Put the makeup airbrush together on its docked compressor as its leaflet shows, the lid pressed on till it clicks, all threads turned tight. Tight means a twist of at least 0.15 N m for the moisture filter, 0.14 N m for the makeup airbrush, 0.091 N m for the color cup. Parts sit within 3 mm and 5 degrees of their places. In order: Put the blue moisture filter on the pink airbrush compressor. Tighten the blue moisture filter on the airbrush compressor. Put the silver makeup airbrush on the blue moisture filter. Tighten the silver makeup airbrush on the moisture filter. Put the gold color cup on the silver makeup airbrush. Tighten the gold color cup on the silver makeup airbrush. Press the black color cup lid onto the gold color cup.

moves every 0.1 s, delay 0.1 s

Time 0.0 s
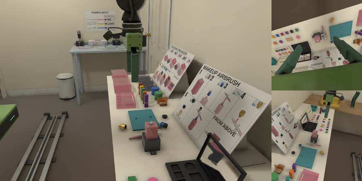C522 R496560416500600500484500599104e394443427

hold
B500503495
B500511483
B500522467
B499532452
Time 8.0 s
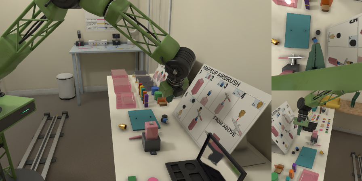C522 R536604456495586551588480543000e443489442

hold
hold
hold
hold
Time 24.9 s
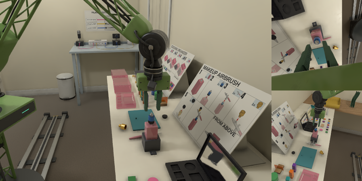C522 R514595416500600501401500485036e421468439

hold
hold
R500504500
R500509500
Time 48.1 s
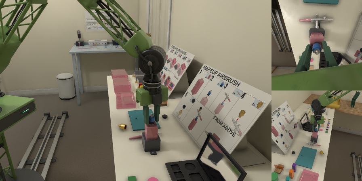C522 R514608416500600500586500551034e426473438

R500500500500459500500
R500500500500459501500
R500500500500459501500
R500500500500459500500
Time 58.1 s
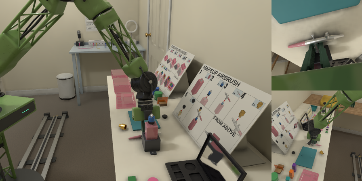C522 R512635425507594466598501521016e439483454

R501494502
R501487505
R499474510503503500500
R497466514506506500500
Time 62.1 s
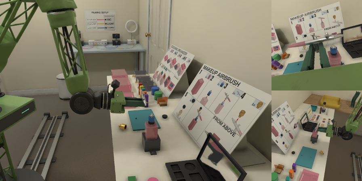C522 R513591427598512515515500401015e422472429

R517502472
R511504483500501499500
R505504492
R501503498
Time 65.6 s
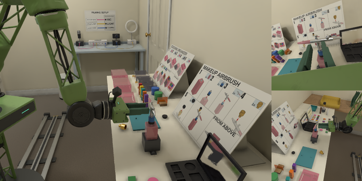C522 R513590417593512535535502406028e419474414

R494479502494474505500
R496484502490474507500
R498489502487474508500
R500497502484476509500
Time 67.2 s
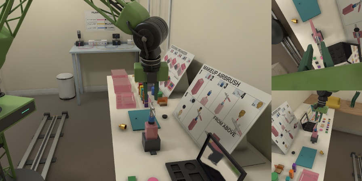C522 R513584416503599514600497502025e416464434

R501500499489495502500
R500500501495498501500
hold
hold
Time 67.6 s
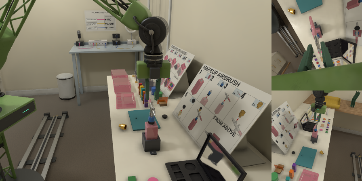C522 R514584416500600500600500508025e417464440

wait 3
R499501500
hold
hold
R500505500
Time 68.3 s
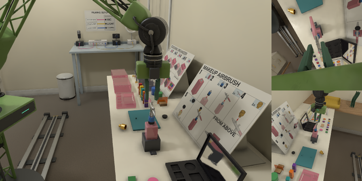C522 R514585416500600500600500508025e417464440

R500511500
R500518500500501500500
R500521500
R500520500
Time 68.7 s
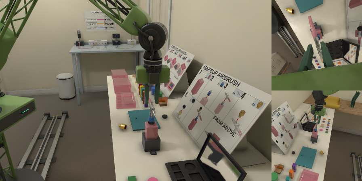C522 R514589416500600500600500508025e418465440

R501515500500501500475
R500507500
hold
hold
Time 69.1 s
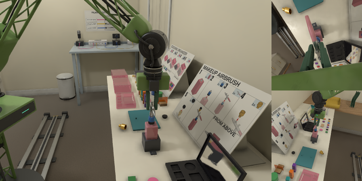C522 R514595416500600500600500506013e421468439

hold
hold
hold
R500496500
R500494500
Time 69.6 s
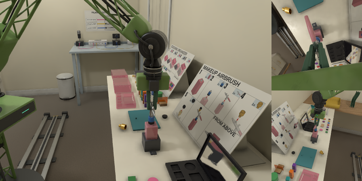C522 R514595416500600500600500507012e421468439

R500494500
R500496500500497500500
R500498500500482500500
R500500500500467500500
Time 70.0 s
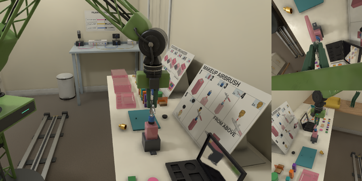C522 R514593416500600500599500511012e420467440

R500500500500460500500
R500500500500458500500
R500500500500458500500
R500500500500458500500
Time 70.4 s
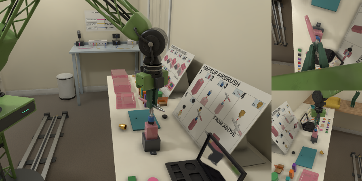C522 R514593416500600500576500565012e420467440

R500500500500458500500
R500499500500458500500
R500500500500458500500
R500500500500458500500
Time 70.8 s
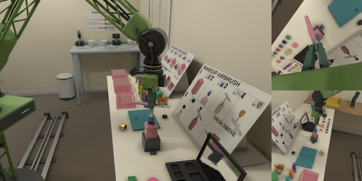C522 R514593416500600500524500597012e420467440

R500500500500458500500
R500500500500458500500
R500499500500458500500
R500499500500458500500
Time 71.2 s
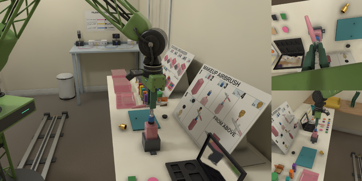C522 R514593416500600500470500595012e420467440

R500500500500458500500
R500500500500458500500
R500500500500458500500
R500500500500458500500
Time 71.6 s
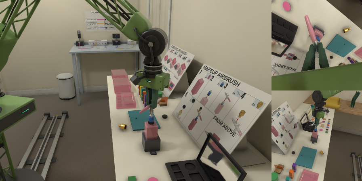C522 R514593416500600500415500553012e420467440

R500500500500458500500
R500499500500458500500
R500499500500463500500
R500500500500478500500
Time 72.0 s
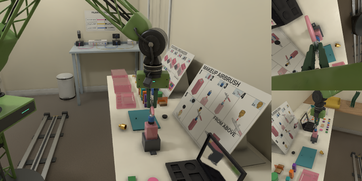C522 R514593416500600500400500494012e420467440

hold
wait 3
R500499500
hold
R500499500
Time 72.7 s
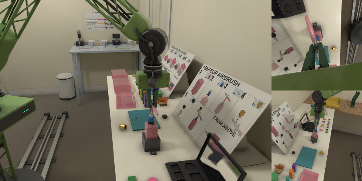C522 R514593416500600500402500482012e420467440

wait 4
R500501500
R501502500
R501503500
R500503500
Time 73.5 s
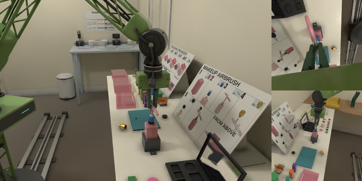C522 R514594416500600500402500482012e420467440

R499503500
R500503500
hold
hold
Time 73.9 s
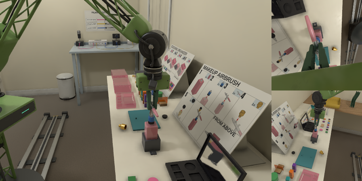C522 R514595416500600500402500482012e421468439

R500501500500500500514
hold
hold
hold
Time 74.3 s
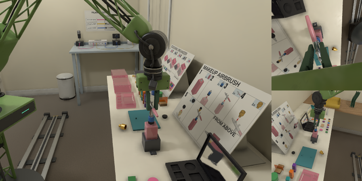C522 R514596416500600500402500482025e421468439

R499499500
R500495500
R500488500
R501480499
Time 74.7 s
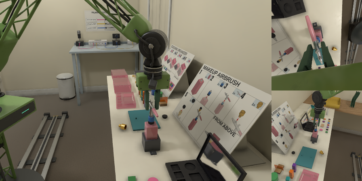C522 R514594416500600500402500482026e421468439

R503474499500500500483
R511482497
R521496494500500500475
R524511492
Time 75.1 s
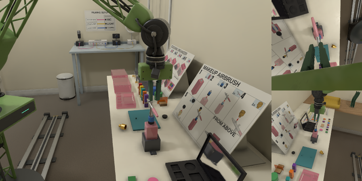C522 R517586415500600500402500482009e419466440

R518519494
R511520497
R504518499
R493511492500505500500
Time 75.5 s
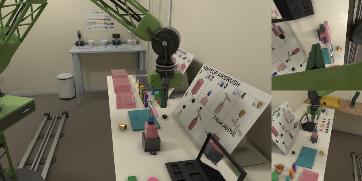C522 R524593413500600500402500482000e426473438

R483505480500512500500
R474501479500516499500
R468499489500517500500
R466498503500518500500
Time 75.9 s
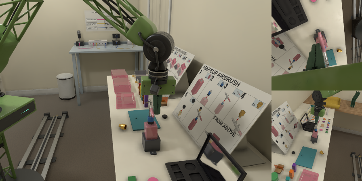C522 R516595406500600500400500500000e423471434

R469500514500518500500
R477500526500517500500
R487500533500517501500
R501500534500517501500
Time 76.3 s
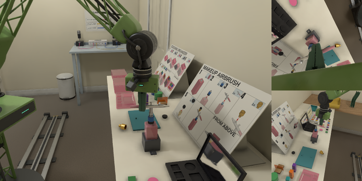C522 R505595414501600500403501526000e415463437

R513500532500517500500
R524501524500517500500
R531500514500517500500
R534501500501517500500
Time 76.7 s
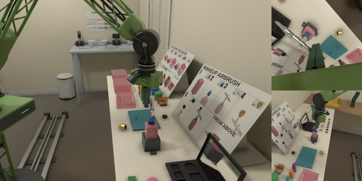C522 R511595426500600499413500549000e418464444

R533501488501517500500
R525501477500517500500
R516501469500517500500
R502499466500517499500
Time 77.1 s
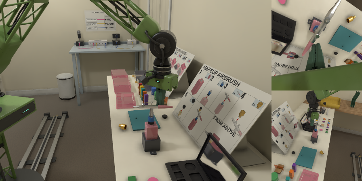C522 R523596419500600500428500570000e426472442

R489500466500517500500
R478500474500517500500
R470500483500517500500
R466499497499517500500
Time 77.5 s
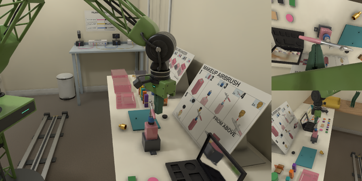C522 R518596407500600501448499586000e425472435

R466499509499517500500
R474500522500517500500
R482500530500517500500
R495500534500518501500
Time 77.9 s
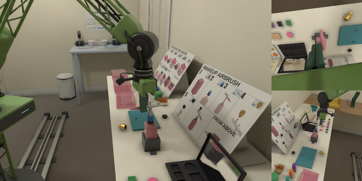C522 R505595412501600500472500596000e416464437

R507500534500517501500
R520501527500517500500
R529501519501517500500
R534500506501517500500
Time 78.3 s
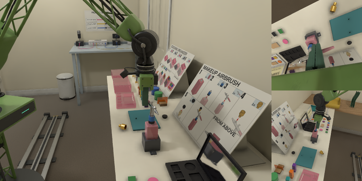C522 R510596425500600499498501600000e417464444

R534501494500517500500
R529501481500517500500
R521501472500517499500
R507500466500512499500
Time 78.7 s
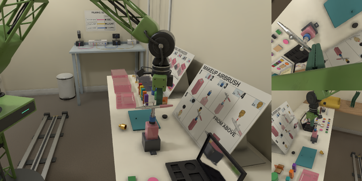C522 R523596421499600500523500597000e426471443

R494499466500505500500
R482500471500501500500
R473500478
R467500491
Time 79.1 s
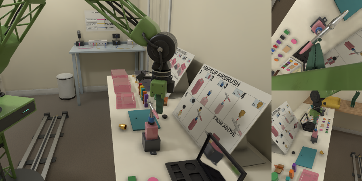C522 R519596408500600500531500595000e425473435

R466500503
R470500517
R477499527
R490500533
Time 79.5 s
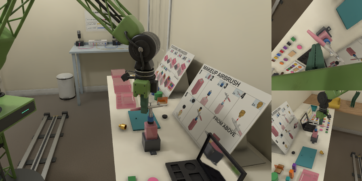C522 R506596411500600500531500595000e417465436

R502500535
R515501531
R526500524
R533501511
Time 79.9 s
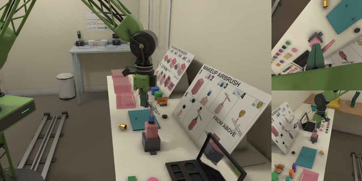C522 R508596424500600500530500595000e417463443

R534501499
R531501486
R525500476
R515496479
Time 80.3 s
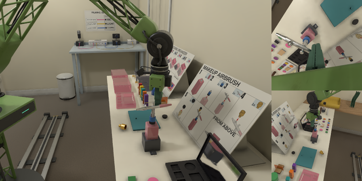C522 R522596422499600500530500595000e425471443

R506490491
R499484501
R497480503500500500516
R490481500
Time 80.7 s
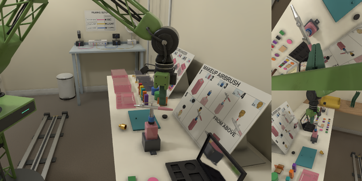C522 R524591419500600500530500595000e426472441

R480486496500500500524
R477492493
R480496493
R487498496
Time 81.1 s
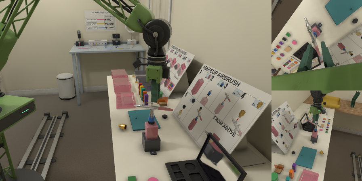C522 R516586417500600500530500595026e420466441

R494499498
hold
hold
R500505500
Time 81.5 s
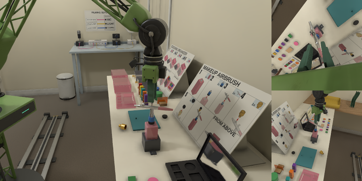C522 R514586416500600500530500595026e417464440

R500511500500499500500
R501518500500497500500
R500520500500497500500
R500519500500497500500
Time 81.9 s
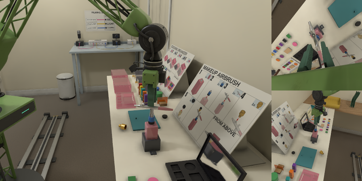C522 R514591416500600500528500596026e419466440

R500514499500498500483
R500507499
R500502500
hold
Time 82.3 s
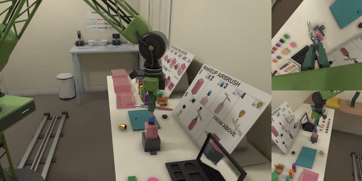C522 R514596416500600500526500597013e421468439

R500499500500503500495
R500499500500516500500
R500499500500530500504
R500499500500537500500
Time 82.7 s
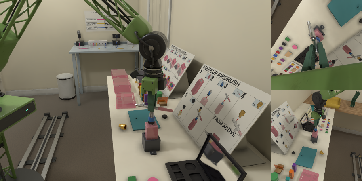C522 R514596416500600500541500591012e421468439

R500499500500538500500
R500499500500538500500
R500499500500538500500
R500499500500535500500
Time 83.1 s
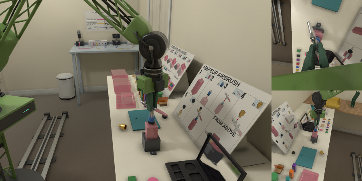C522 R514596416500600500583500555012e421468439

R500499500500530500500
R500499500500525500500
R500499500500521500500
R500499500500516500500
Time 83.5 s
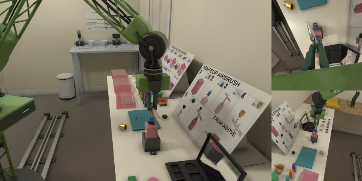C522 R514596416500600500599500517013e421468439

R500499500500513500500
hold
R500499500499504500500
R500500500500503500490
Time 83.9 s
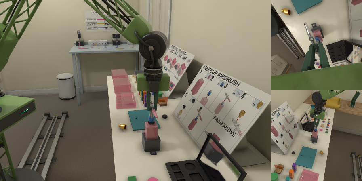C522 R514596416500600500600500503014e421468439

R500500500500502500500
hold
hold
R500500500500502500512
hold
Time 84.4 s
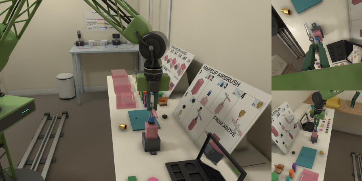C522 R514596416500600500600500503014e422468439

hold
hold
R500497500500500499500
R500493500500498499500
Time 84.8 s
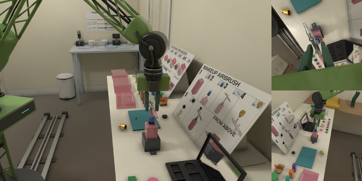C522 R514596416500600500600500502026e422468439

R500486500499491498500
R501478500499482497500
R499473501498474496500
R498475502497467495500
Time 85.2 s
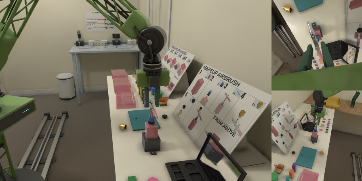C522 R514590416503600499599497515026e418465440

R496484505497463496500
R494496507497461499500
R492505510496461500503
R490510512496461501500
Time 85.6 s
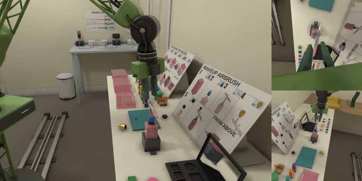C522 R513583418508600498577495563026e412460442

R488512513497461501500
R489514512497461502500
R489512512497461502500
R489512512497460502500
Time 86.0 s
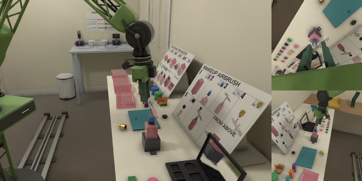C522 R508588423508600498530500595029e411459445

R489512512498460501500
R488512512498461501503
R488512512497461501500
R489512513497460501500
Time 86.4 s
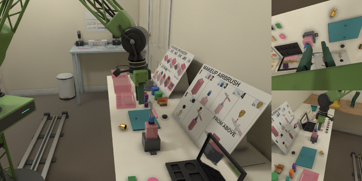C522 R503593428507600499472503596032e410458447

R489512513498460501500
R489512512498461502500
R489513512498461502500
R489512512498461501503
